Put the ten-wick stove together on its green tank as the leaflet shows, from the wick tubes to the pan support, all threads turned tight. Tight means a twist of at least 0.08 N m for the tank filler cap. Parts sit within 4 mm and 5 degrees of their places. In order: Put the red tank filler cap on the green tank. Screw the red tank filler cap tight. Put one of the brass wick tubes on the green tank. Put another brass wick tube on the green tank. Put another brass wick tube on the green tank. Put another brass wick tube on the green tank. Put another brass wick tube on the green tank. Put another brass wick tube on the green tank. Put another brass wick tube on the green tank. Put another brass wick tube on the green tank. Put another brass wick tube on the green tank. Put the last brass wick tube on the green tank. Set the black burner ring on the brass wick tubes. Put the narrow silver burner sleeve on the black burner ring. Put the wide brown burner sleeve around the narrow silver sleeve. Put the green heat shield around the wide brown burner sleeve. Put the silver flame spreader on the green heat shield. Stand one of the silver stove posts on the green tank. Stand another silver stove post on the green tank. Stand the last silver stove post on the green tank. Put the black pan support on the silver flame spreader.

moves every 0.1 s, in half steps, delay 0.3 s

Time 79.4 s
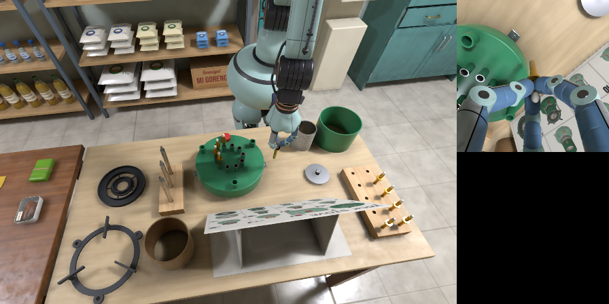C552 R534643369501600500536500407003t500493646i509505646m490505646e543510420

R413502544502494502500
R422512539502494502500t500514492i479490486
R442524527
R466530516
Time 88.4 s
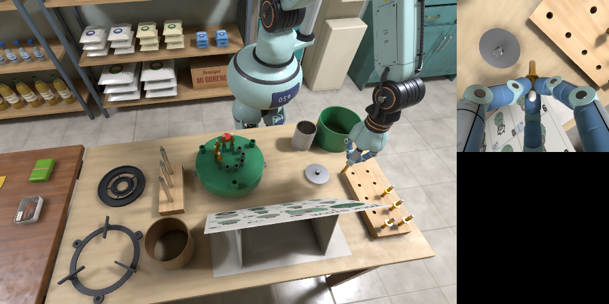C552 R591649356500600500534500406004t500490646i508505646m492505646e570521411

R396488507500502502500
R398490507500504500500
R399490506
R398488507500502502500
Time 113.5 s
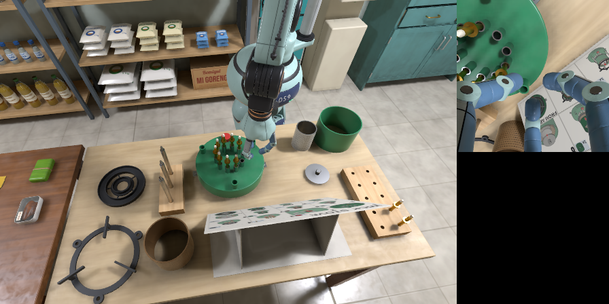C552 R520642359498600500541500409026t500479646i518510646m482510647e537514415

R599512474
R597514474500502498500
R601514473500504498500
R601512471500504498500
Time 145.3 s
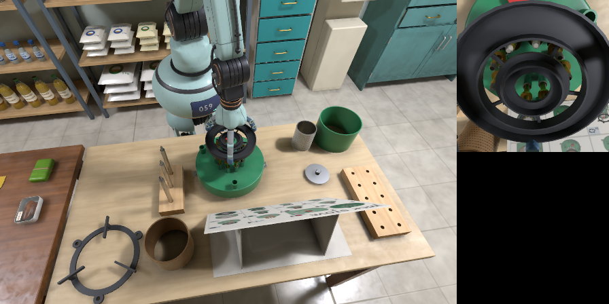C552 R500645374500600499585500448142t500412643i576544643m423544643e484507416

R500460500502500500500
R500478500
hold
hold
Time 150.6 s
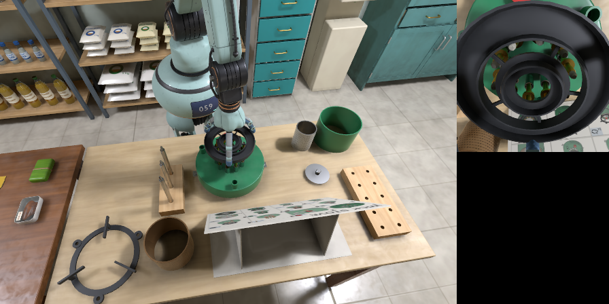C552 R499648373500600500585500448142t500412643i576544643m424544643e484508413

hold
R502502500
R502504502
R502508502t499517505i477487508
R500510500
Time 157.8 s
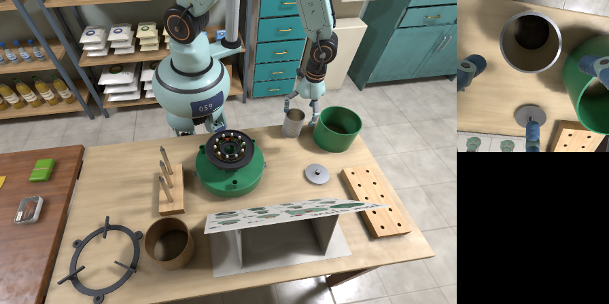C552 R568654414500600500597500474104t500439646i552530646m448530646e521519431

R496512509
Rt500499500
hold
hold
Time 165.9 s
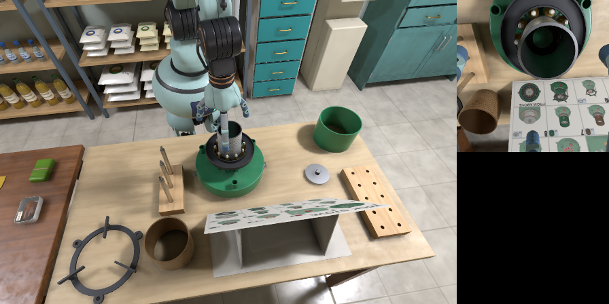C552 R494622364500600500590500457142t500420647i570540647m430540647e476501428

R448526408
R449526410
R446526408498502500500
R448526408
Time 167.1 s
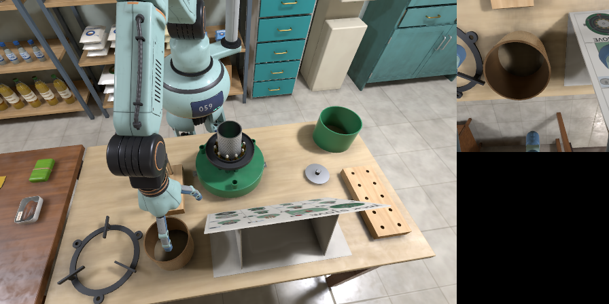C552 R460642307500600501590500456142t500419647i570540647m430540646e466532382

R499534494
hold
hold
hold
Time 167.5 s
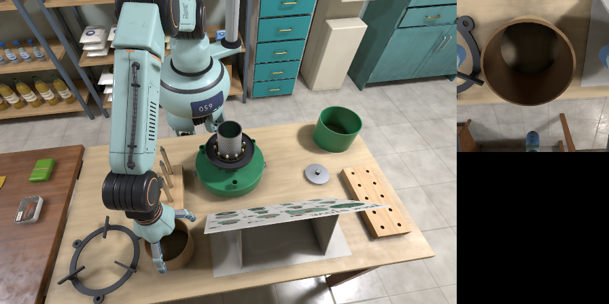C552 R456656300500600501590500456142t500419647i570540647m430540646e463546374

R493528505
R488554510
R491556506
R498546502
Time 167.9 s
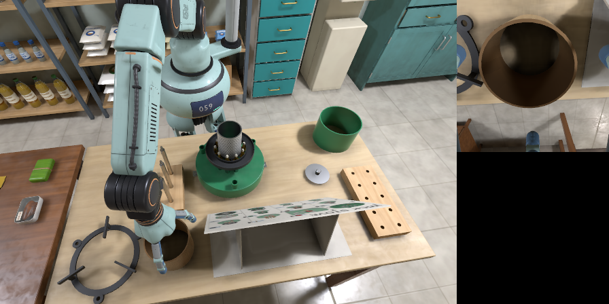C552 R456657300500600500590500456142t500419647i570540647m430540646e463547373

R502528502
R502510500
hold
hold
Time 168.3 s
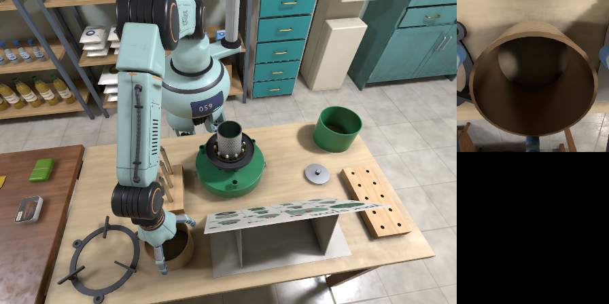C552 R455668301500600500590500456142t500419647i570540647m430540646e462552371

Rt500505500i496497500m505497500
R500500500500502500500
Rt500504500i496498500m504498500
R500500500500500500500t500503500i496498500m504498500
Rt500503500i496498500m504498500
Rt500503500i496498500m504498500
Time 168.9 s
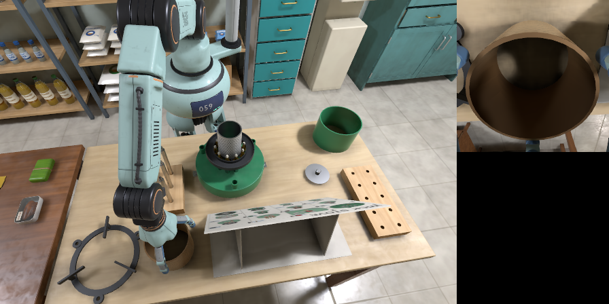C552 R455668301500600500590500456137t500423647i566538647m434538647e462553371

Rt500503500i497498500m504498500
Rt500503500i497498500m504498500
Rt500503500i500500499m499500500
Rt500503500i501501500m499501500
Rt500501500i496498501m504498501
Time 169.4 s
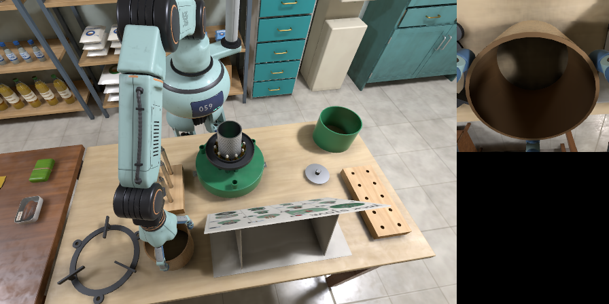C552 R455668301500600500590500456124t500429647i560535647m440535647e462553371

Rt500508501i486492502m514492501
Rt500516501i478487501m523487501
Rt500519502i476486501m525486501
hold
R500494500
R500468500t500518501m523486500
R498436500
R498410500
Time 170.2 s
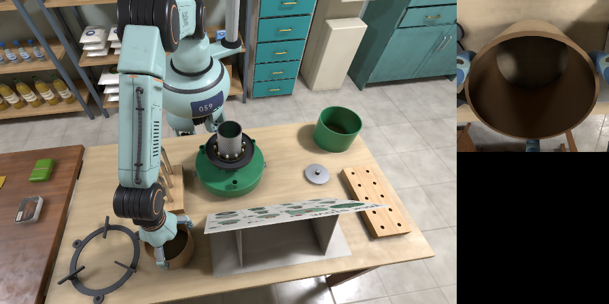C552 R455668301500600500590500456119t500432647i559533647m442533647e462553371

R501396504
R506392511
R512396522
R523404538
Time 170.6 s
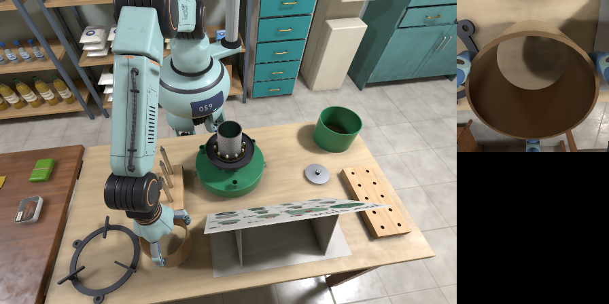C552 R455656301500600500590500456119t500432647i559534647m442534647e462546374

R532410551
R538420562
R544430571i477486501m523485500
R547438579
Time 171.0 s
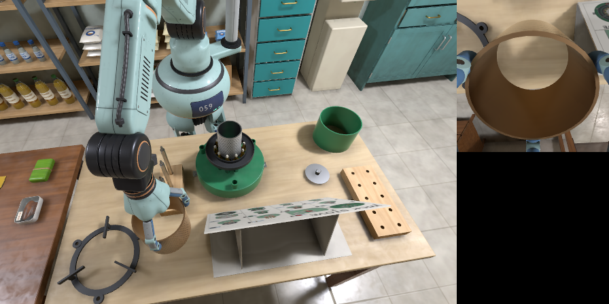C552 R458634306500600499590500456119t500432647i559534647m442534647e464531384

R548446583
R550452584
R553456586
R553460586
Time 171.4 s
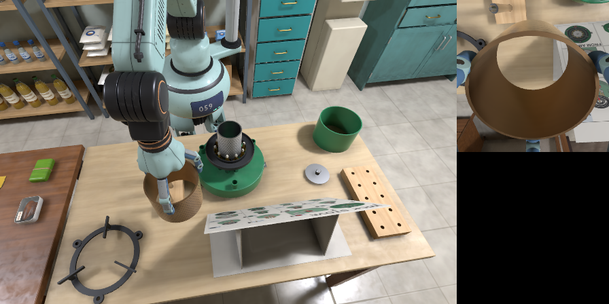C552 R467618321500600499590500456119t500432647i559534647m442533647e468515399

R553462588
R553462588
R553462588
R555464589
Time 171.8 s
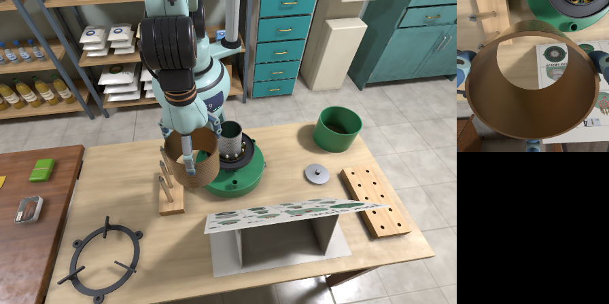C552 R478608339500600499590500456119t500432647i559533647m442533647e472504417

R553468588i477485501m522484500
R547480579
R541498566
R526528540
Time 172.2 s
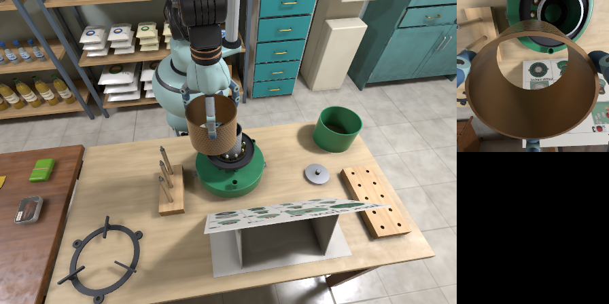C552 R490600359500600499590500456119t500432647i559533647m442533647e472498435

R513554518
R505572505
R500582502
R500582500
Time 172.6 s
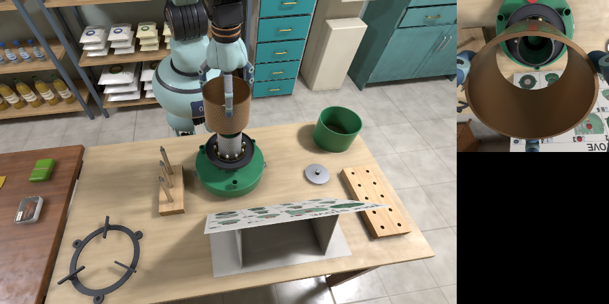C552 R498600373500600499590500456119t500431647i558533647m442533647e471496445

R500572500
R500562500i479485500
R500552502
R500544502
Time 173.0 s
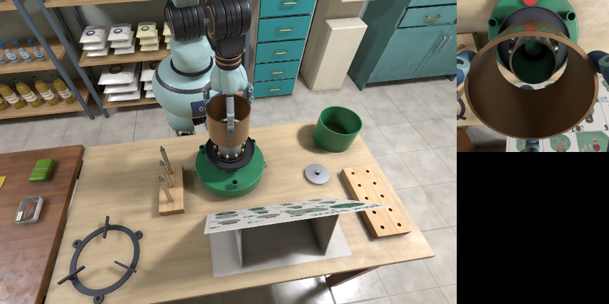C552 R499617373500600500590500456119t500431647i558533647m442533647e475498436

R500538500
R500524500
hold
hold
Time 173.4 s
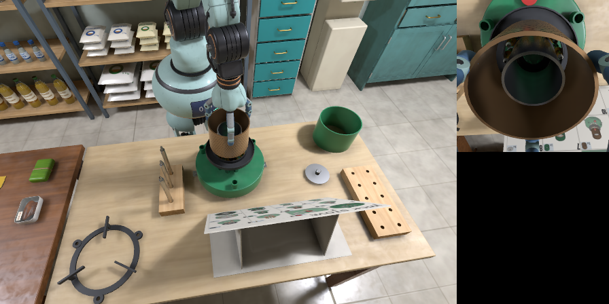C552 R499629373500600500590500456119t500431647i559533647m442533647e478501427

hold
R500500500
R504502497
R504506497
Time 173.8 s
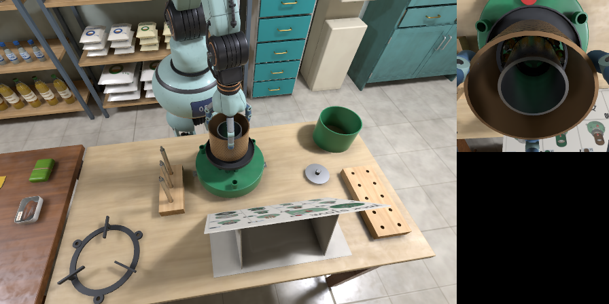C552 R499632373500600500590500456119t500431647i559533647m442533647e479502425

R502510500
R500510500
R500510500
R500510500
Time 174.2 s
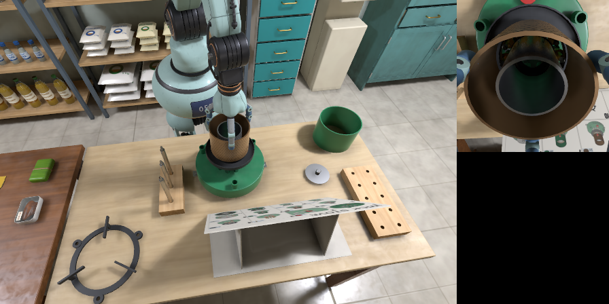C552 R500633373500600500590500456119t500431647i559533647m442533647e480502424

R500510500
R500508500
hold
Ri479485501m521484501
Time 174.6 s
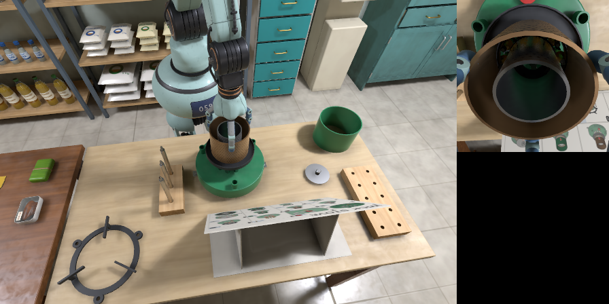C552 R500636373500600500590500456119t500431647i559533647m442533647e480503422

hold
hold
R500500500
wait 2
Rt500516502i481486501m519485501
Rt500507501i492494501m509493501
Rt500499500i501500500m499500500
R500496500t500498500i502501500m498502500
R500470500t500496500i504502500m496502500
R500444502t500489500i511507500m489507500
R509436504t500480494i520513493m480513493
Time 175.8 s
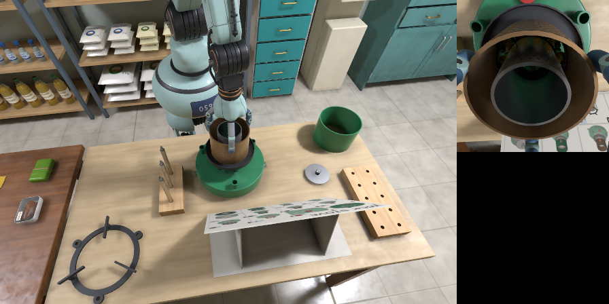C552 R500637373500600500590500456121t500429647i559533647m441532647e481504421

R522444508t500479490i520513489m479513489
R546464518t500485491m486509490
R570484526
R585504531t500496498
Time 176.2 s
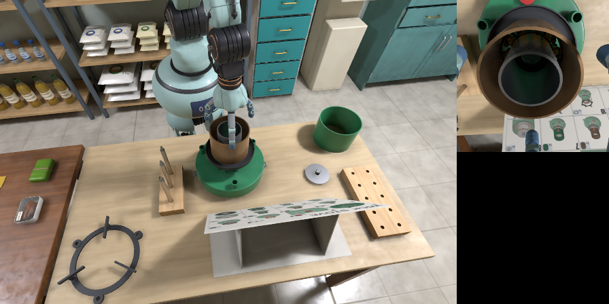C552 R500627373500600499590500456142t500416645i572541646m429540646e478500429

R594518533t500500499
R598526537500498500500
R596528535
R598530537
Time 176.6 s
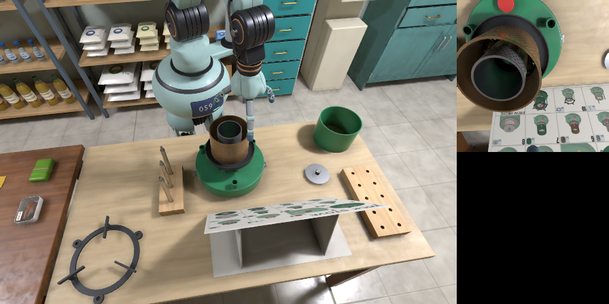C552 R514622379500600500590500456142t500401636i585549636m415549636e480500432

R596530535
R596530535
R598530537
R598530537
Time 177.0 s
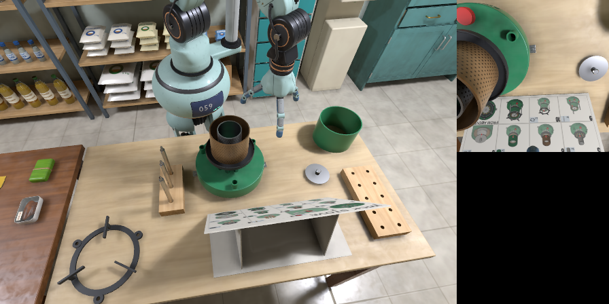C552 R536628386499600499590501456142t500402636i585549636m415549636e492504429

R596528535
R596530535
R596530535
R596530535
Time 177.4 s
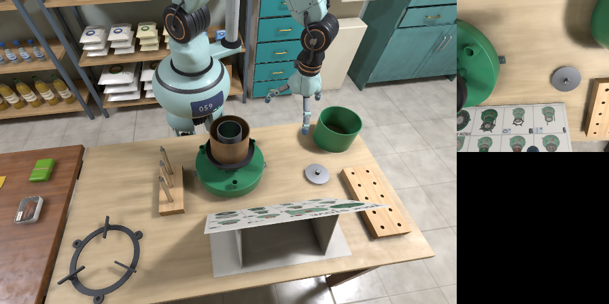C552 R557634394499600499590501456142t500402636i585549636m415549636e505510427

R598530537
R596528535
R594528533
R594532533
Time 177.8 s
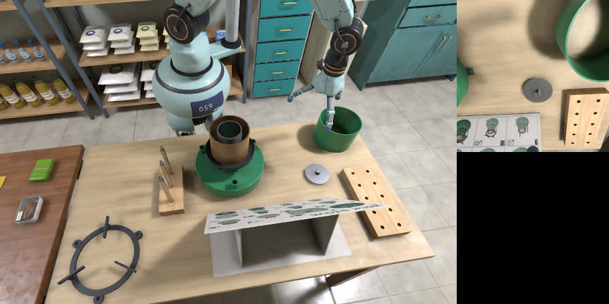C552 R578641402499600499590501456142t500402636i585549636m415549636e520519428

R587538531
R559540522
R533540512
R513524504
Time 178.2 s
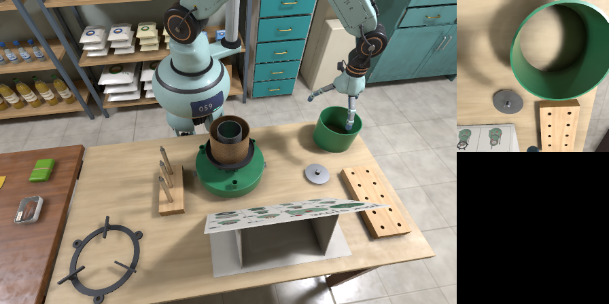C552 R599647410499600500590501456142t500402636i585549636m415549636e534531431

hold
R500500500
hold
R500504498i499500501m501500501
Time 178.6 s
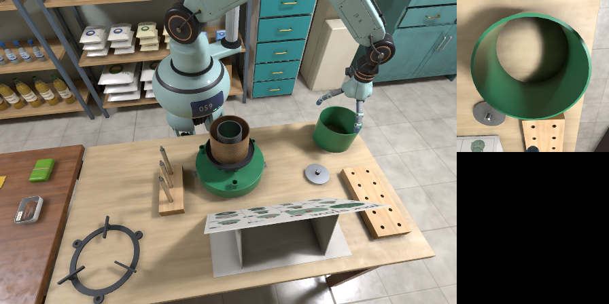C552 R607655413499600500590501456142t500402636i585549636m415549636e540540432

R497526494t500504502i495497503m505497503
R494548491t500501500i499500500m501500500
R495552493t500503502i495497503m504497503
R500542498t500506504i492495505m508495505
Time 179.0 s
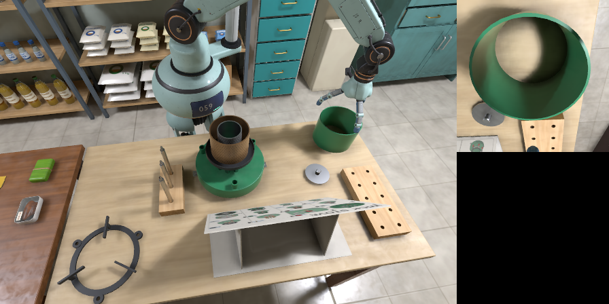C552 R607655413500600500590500456142t500402636i585549636m415549636e540540432

R500524500t500510505i486492507m514492507
Rt500497499i504502498m497502498
Rt500494497
R500500500i510505495m491505495
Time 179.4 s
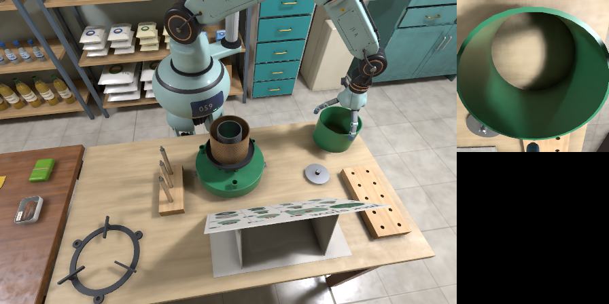C552 R607665412500600500590500456142t500406638i579546640m420546639e543545430

Rt500505504i498499502m500500502
Rt500508505m502499502
Rt500508505i495497504m504497504
Rt500505503i496498503m506497504
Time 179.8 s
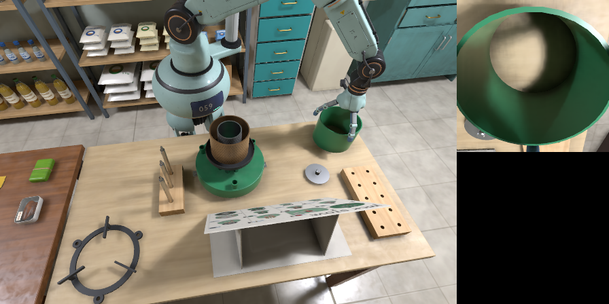C552 R607666412500600500590500456142t500404638i583547638m418547638e543546430

Ri496498503m505497504
Ri495497503m506497504
Rt500497498i495497503m505497503
Rt500499499i499499501m503498501
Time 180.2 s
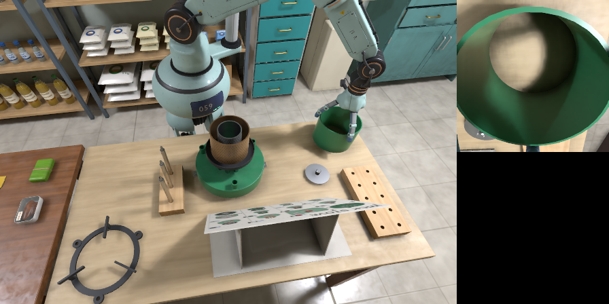C552 R607666412500600500590500457142t500413644i578545642m421545642e543546430

Rt500506502i491495504m511494504
Rt500514505i481490507m520489507
Rt500517506i474486508m525486508
Rm525486507
hold
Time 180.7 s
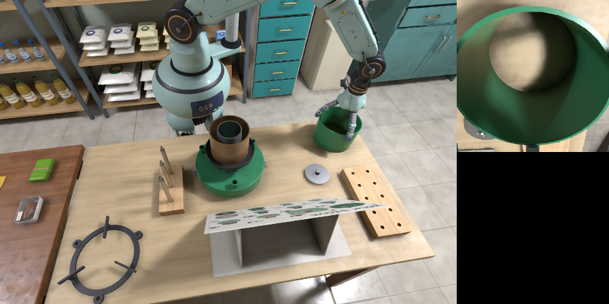C552 R607666412500600500590500456142t500414644i575542644m427542645e543546430

hold
Rt500516505
R500502500500500498500
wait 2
R498472502
R496438501
